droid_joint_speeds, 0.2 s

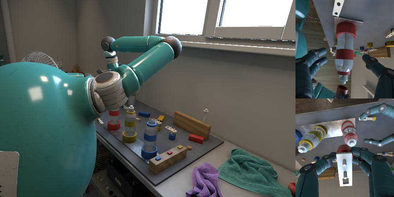R joints 121 69 -82 124 -73 93 -142, 372 -173 255, 16 -15 -98, 75 66 2, 28, tips 0 -25 145, 12 21 147, -12 19 147. L joints 84 31 -66 71 -46 72 11, 425 -102 133, -48 -69 -54, 82 -57 -1, 80, tips 0 49 145, 12 -48 147, -12 -48 147. Torso joints 475. Base. Camera -514 -393 510, 95 6 -31, 9 -99 8

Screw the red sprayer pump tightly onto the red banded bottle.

[-0.07, -0.11, 0.03, -0.08, -0.21, -0.17, -0.77, 0.90, 0.000, 0.000, 0.000, 0.000, 0.000, 0.000, 0.000, 0.000, 0.000, 0.04, 0.04, 0.01, 0.07, -0.01, -0.02, 0.04, 0.36, 0.000, 0.000, 0.000, 0.000, 0.000, 0.000, 0.000, 0.000, 0.000, -0.010, 0.000, 0.000, 0.00]
